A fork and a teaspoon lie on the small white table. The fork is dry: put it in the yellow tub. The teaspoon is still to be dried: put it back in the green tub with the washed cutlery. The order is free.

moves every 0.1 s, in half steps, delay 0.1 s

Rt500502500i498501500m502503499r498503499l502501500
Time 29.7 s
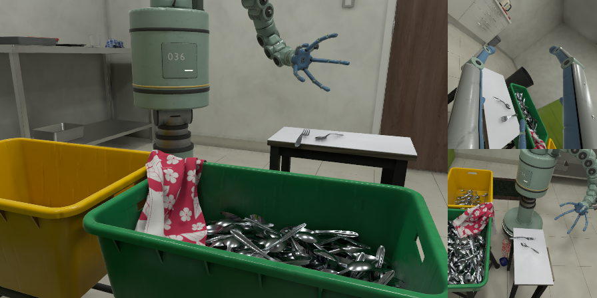C516 R591507569535507407406499465182t500400692i595469692m559581692r441581692l405469692e540457636

Rt500498499i495501501m510514493r490514493l505501501
Rt500519506i483505505m510514493r490514493l517505505
Ri483505505m510513492r490513492l517505505
Rt500519506i483505504m507510493r493510493l517505504
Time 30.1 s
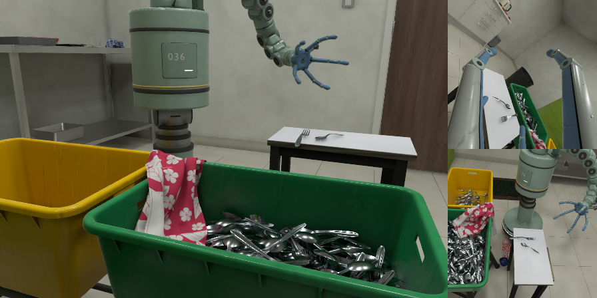C516 R591507569535507407406499465182t500411695i584473695m568594685r432594685l416473695e540457636

Rt500521504i483505503m506509493r494509493l517505503
Rt500526501i483506502l517506502
Rt500526501i483506502m502503497r498503497l517506502
Rt500526499i483506501l517506501
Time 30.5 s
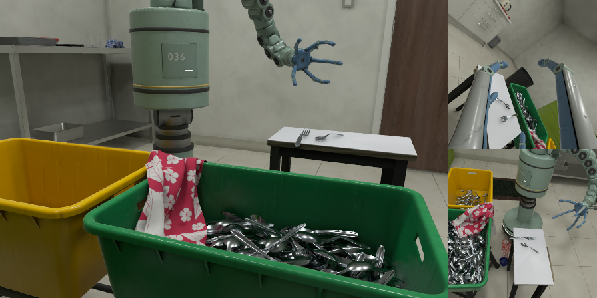C516 R591507569535507407406499465182t500442700i562480699m575604678r425604678l438480699e540457636

Rt500525496i483505500l517505500
Rt500525495i483505499l517505499
Rt500524493i483505498l517505498
Rt500524492i483505498l517505498
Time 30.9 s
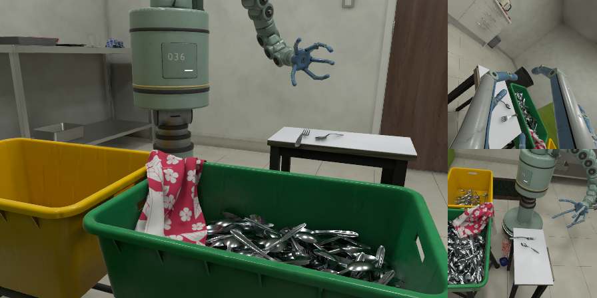C516 R591507569535507407406499465176t500475695i540487699m576604677r424604677l460487699e540457636

Rt500523490i486504497l514504497
R500498500t500522488i490503497l510503497
Rt500521487i494502497l506502497e500496503
Rt500520486i495502497l505502497e501498506
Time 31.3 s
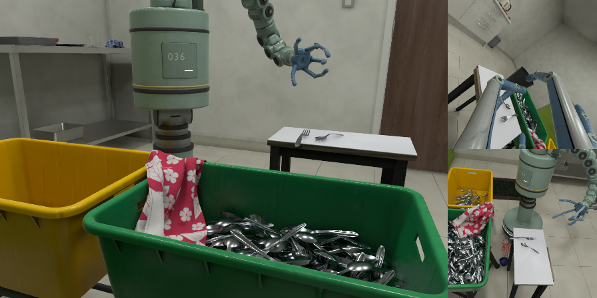C516 R591507569535507407406499465164t500507681i523493695m576604677r424604677l477493695e540456636

Rt500519485i495502497l505502497e501502506
R500500500t500517483e500502503
Rt500516482
R500500500t500514483e500500500
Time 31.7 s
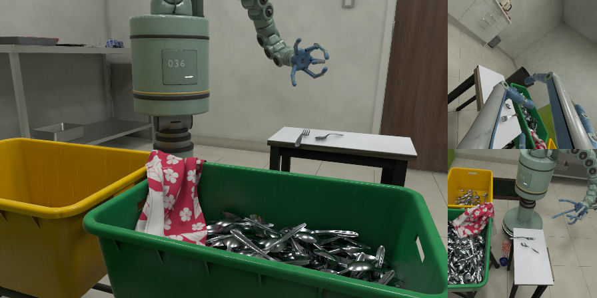C516 R591507569535507407406499465181t500532660i518494692m576604677r424604677l482494692e540456637

R500500500t500511487e500502500
Rt500510490
Rt500507493
hold
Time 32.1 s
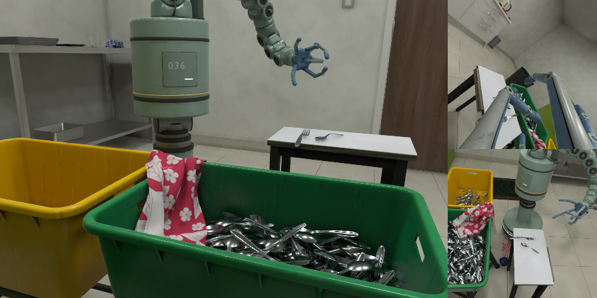C516 R591507569535507407406499465182t500548642i517494692m576604677r424604677l483494692e540456637

Rt500501499
R500502497502500497500t500500501
R498504493509500492500
R497506488516500485500t500500501
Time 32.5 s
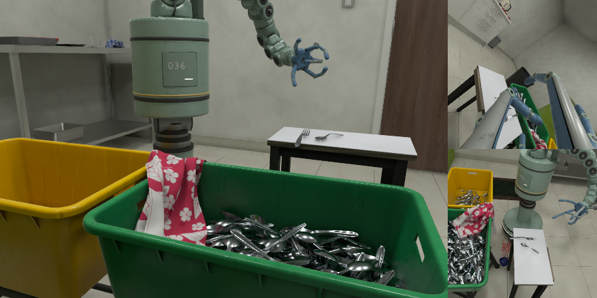C516 R591507569535508407406501465182t500550641i517494692m576604677r424604677l483494692e540456636

R500508483524500478500
R500510480529500474500
R498508479529500474500
R497512480529502474500
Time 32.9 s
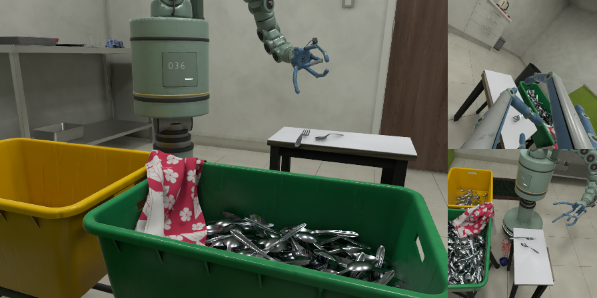C516 R591510566538518409409523466182t500550641i517494692m576604677r424604677l483494692e540450634

R498510479529504474500
R498508479529504474500
R498512479530504477500
R497510478530506477500
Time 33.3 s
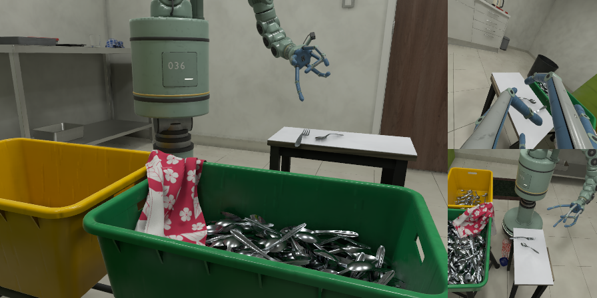C516 R591513561541528413415546475182t500550641i517494692m576604677r424604677l483494692e539443631

R497510480531506478500
R497512480531506478500
R500508477530508477500
R500508480531510478500
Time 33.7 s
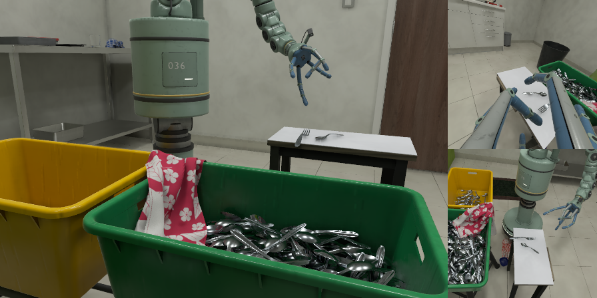C516 R591516557543540419424564491182t500550641i517494692m576604677r424604677l483494692e537437627

R497512478532512481500
R498510476530512480500
R500510480530512480500
R498510479532512481500
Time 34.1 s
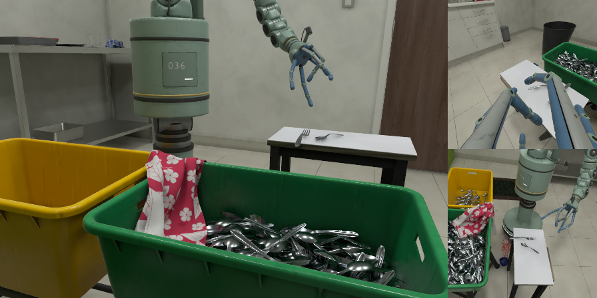C516 R590518553544550425435575512182t500550641i517494692m576604677r424604677l483494692e536432622

R498510476532512481500
R498510476530514483500
R498512479530514483500
R498512479532514484500e501482468
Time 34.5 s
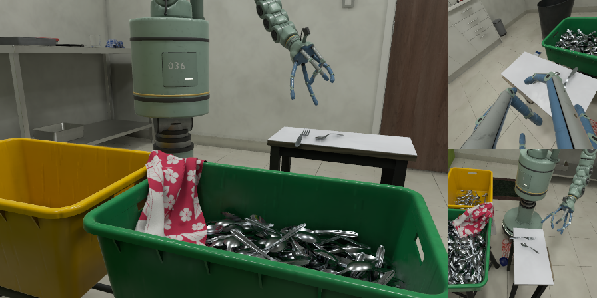C516 R590521549545559433448578535182t500550641i517494692m576604677r424604677l483494692e534429616

R498510476531516486500e506478465
R500512477531518486500e505482464
R500510477531518486500e500490463
R498510479532518487500e497494460
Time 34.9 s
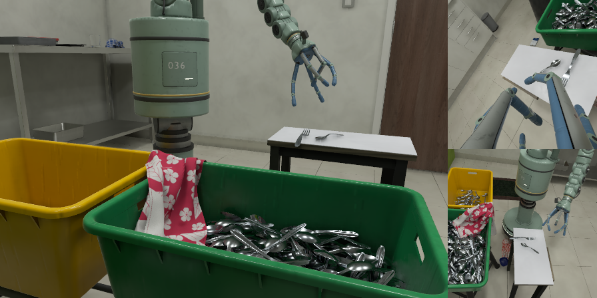C516 R590525545545568442463573557182t500550641i517494692m576604677r424604677l483494692e534426610

R498512476531518488500e497494458
R498510479526516489500e495494466
R500506487519512494500e495496474
R500502493512508497500e496500482
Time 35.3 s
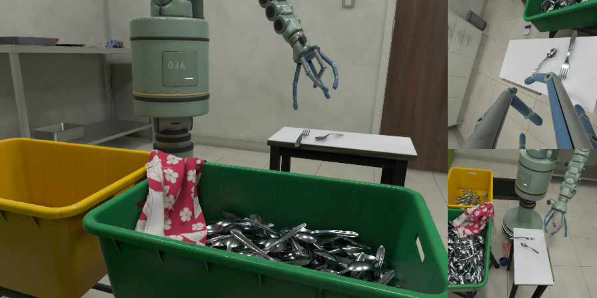C516 R589527541544575451477563575182t500550641i517494692m576604677r424604677l483494692e534425602

R504504495511506496500
R500504493511506496500
R499502492511506496500
R500500490509506494500
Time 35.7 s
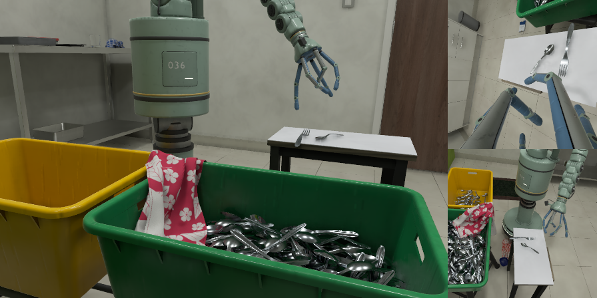C516 R589528540543578454483557581182t500550641i517494692m576604677r424604677l483494692e534424598

R500502487509506494500e502498481
R497506490514506495500
R496508495515506494500e543468452
R499506492515506494500
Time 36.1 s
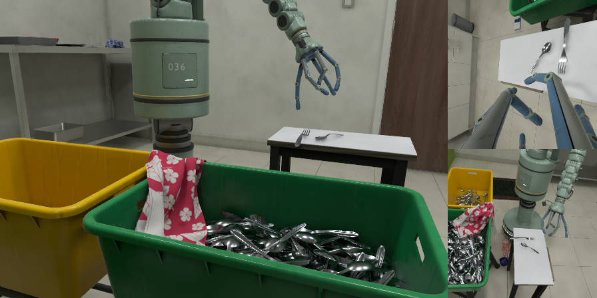C516 R589529538542580457489551585182t500550641i517494692m576604677r424604677l483494692e534424595

R502516491520510490500e554462418
R497540500533514490500
R498530499538520489500
R498520483536526492500
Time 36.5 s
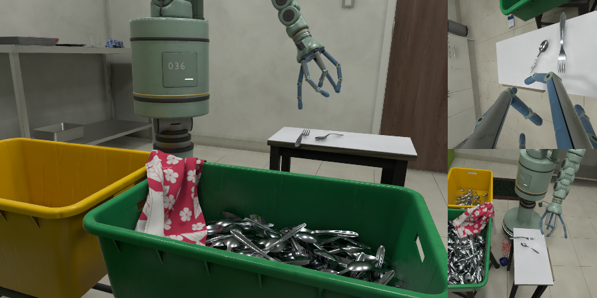C516 R589530535542583464499540592182t500550641i517494692m576604677r424604677l483494692e542417582

R500514477532526494500e502488384
R500512477531524496500e494490385
R496514475530522497500
R498512476530524497500
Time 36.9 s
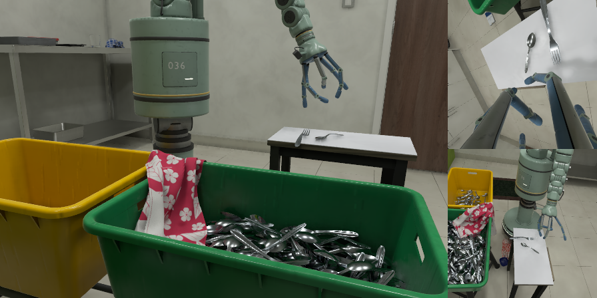C516 R589534531540589476519517597182t500550641i517494692m576604677r424604677l483494692e543414559

R500508480524520498500
Re488502459
hold
hold
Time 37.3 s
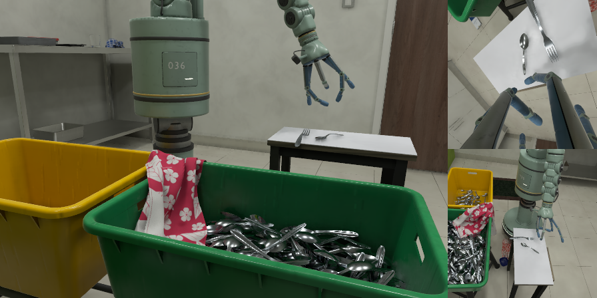C516 R588535529539591484529505595182t500550641i517494692m576604677r424604677l483494692e540415546

hold
R502504491512512501500
R500510480524522501500
R500512473527526500500
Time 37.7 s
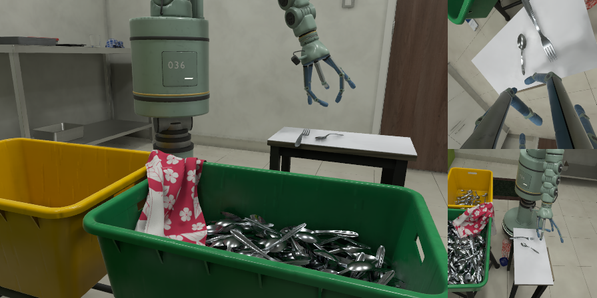C516 R588536528537592487535500594182t500550641i517494692m576604677r424604677l483494692e540415544

R499512474527526500500
R501514476529526502500
R499514474529526504500
R501512476528526506500
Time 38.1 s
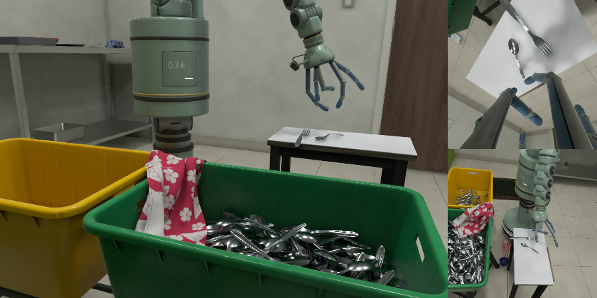C516 R588539524534594498552482584182t500550641i517494692m576604677r424604677l483494692e540418536

R500512477528528506500
R502512474528528506500
R502520474526526505500
R508534476522522504500
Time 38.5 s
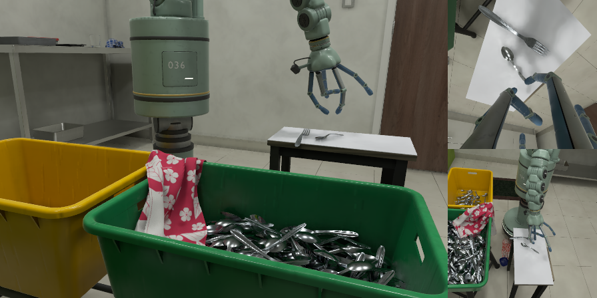C516 R588542520529595510569472567182t500550641i517494692m576604677r424604677l483494692e539423527

R511550478518516503500
R510552483510510500500
R510542490
R508522496
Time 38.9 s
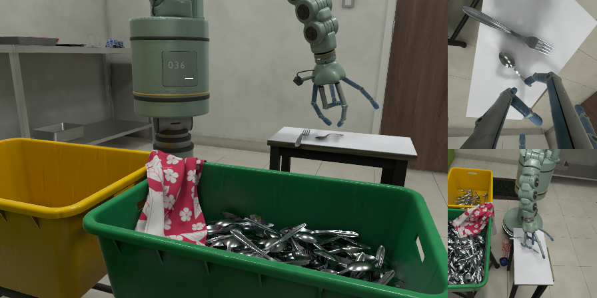C516 R589552516528594517576467556182t500550641i517494692m576604677r424604677l483494692e539434519

R504508498
R500502500
hold
hold
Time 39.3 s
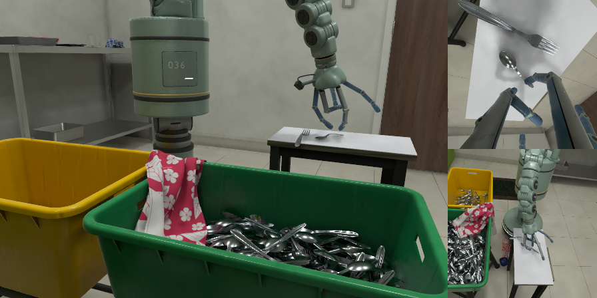C516 R590553516529594517576466556182t500550641i517494692m576604677r424604677l483494692e539438518

R499504504
R500506507
R498508509
R498506509
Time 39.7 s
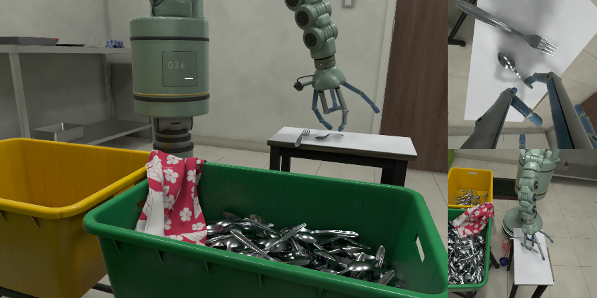C516 R590554517529594517576466556182t500550641i517494692m576604677r424604677l483494692e539438518

R498508509
R500508507500498500500
R498508506
R498510503
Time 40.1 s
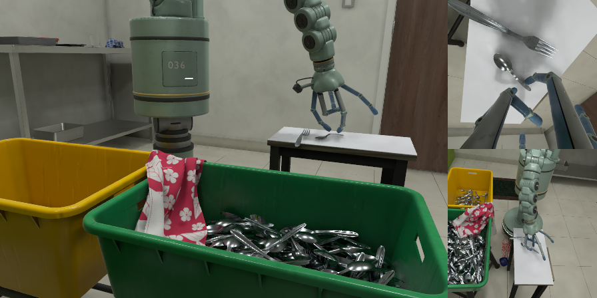C516 R590556518529594517575466557182t500550641i517494692m576604677r424604677l483494692e539439519

R499510502
R501512498
R501510498
R500510500
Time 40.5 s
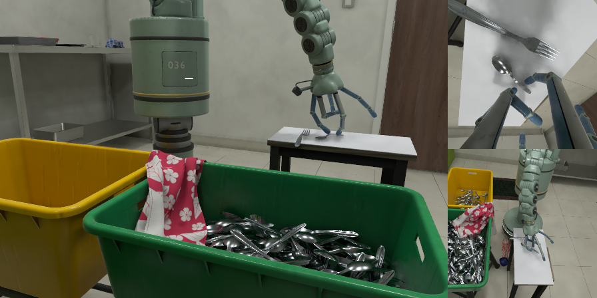C516 R589558519529594517575466557182t500550641i517494692m576604677r424604677l483494692e540441519

R500510500
R501510498
R501510498
R500500500
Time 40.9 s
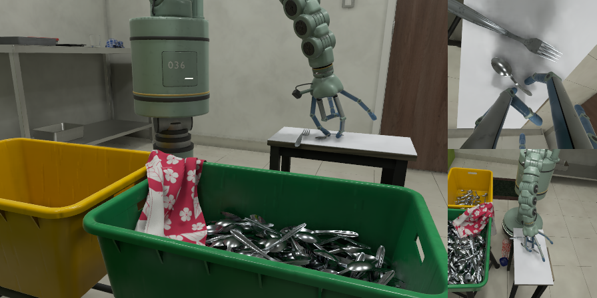C516 R589560519529594517575466557182t500550641i517495691m576604677r424604677l483494692e540443519

hold
hold
hold
hold
hold
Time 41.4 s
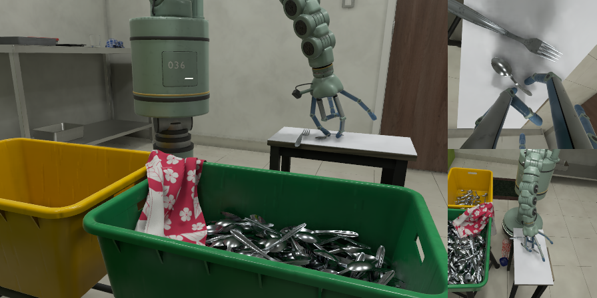C516 R589560519529594517575466557182t500550641i516495691m576604677r424604677l483494692e540443519

R498498499500502500500
R498494499
hold
hold
hold
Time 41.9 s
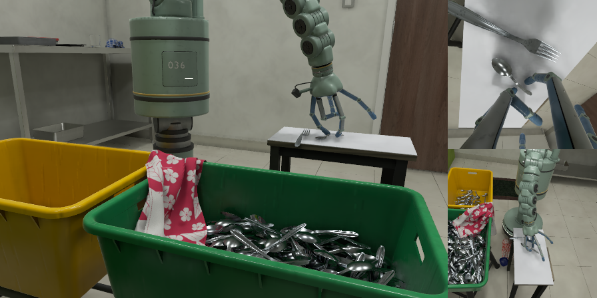C516 R589559519529594517576466556182t500550641i517495691m576604677r424604677l483494692e539442519

Ri496501501l504501501
hold
Rl504501501
Ri495502500l505502500
Ri495502499l506502499
